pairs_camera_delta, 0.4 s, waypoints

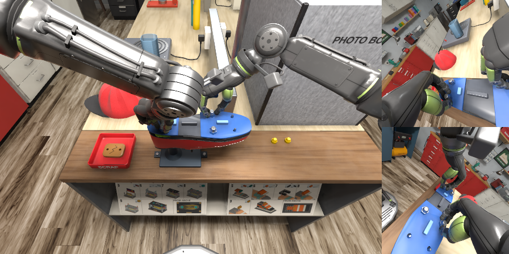R 62 -44 535, -3 64 77, -100 1 -5, 11, tips 14 34 124, 24 61 125, 6 60 125, -9 40 59, -21 40 53. L -76 -3 500, -2 63 78, 63 61 -47, 10, tips 16 -33 124, 24 -59 125, 6 -58 125, -10 -40 60, -21 -39 54. Base. Head 0 50. Camera 1387, 0 -64 -77

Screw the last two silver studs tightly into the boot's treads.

R: position x=+0 y=+2 z=+0 rotation rx=-0.2 ry=+24.0 rz=+29.2 grip=-11 thumb thumb_x=+3 thumb_y=+20 thumb_z=-8 index index_x=-2 index_y=-12 index_z=-4 middle middle_x=+0 middle_y=-11 middle_z=-5 ring ring_x=-1 ring_y=+1 ring_z=-2 little little_x=+0 little_y=+1 little_z=-1 | L: position x=-2 y=+1 z=+1 rotation rx=+0.0 ry=+26.0 rz=+30.2 grip=-10 thumb thumb_x=+1 thumb_y=-22 thumb_z=-8 index index_x=-2 index_y=+11 index_z=-4 middle middle_x=+0 middle_y=+8 middle_z=-4 ring ring_x=+0 ring_y=+0 ring_z=-3 little little_x=+0 little_y=-1 little_z=-2 | base forward=+0 left=+0 turn_left=+0.0
